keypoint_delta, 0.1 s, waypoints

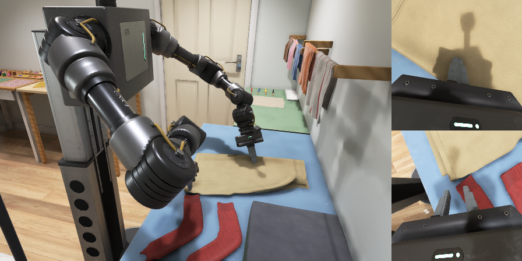R -37 547 715, 12 94 32, 94 0 -35, 30. L 261 589 952, 23 87 -43, -97 17 -18, 0. Base. Camera 1410, 0 42 91, 100 0 0

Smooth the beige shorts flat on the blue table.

R500500500500498502500498502 L498502500500500498508498500 B500500500
